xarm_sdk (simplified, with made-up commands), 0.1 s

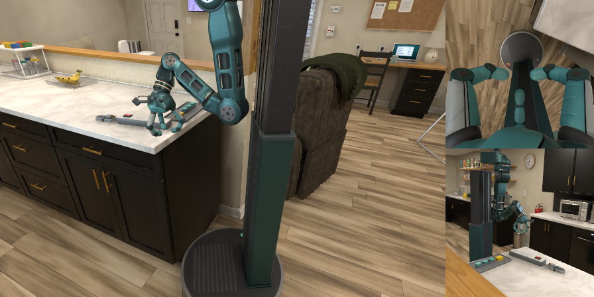R 266 -25 87, -4 1 -100, -64 -77 2, 41, tips 0 -29 136, 25 14 136, -25 14 136. Base. Camera 121 814 491, -7 -87 -49, -100 7 1
arm.set_servo_cartesian([265.8, -25.3, 87.1, 179.1, 2.4, -39.7])
arm.set_gripper_position(235)
arm.move_thumb(0.0, -28.9, 136.3)
arm.move_index(24.8, 14.3, 136.2)
arm.move_middle(-24.9, 14.4, 136.2)
base.move(0.0, 0.0, 0.0)

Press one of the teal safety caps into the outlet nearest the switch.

arm.set_servo_cartesian([263.4, -59.8, 89.0, 178.2, 1.7, -49.7])
arm.set_gripper_position(237)
arm.move_thumb(0.0, -28.5, 136.5)
arm.move_index(24.8, 14.8, 136.3)
arm.move_middle(-24.9, 14.8, 136.3)
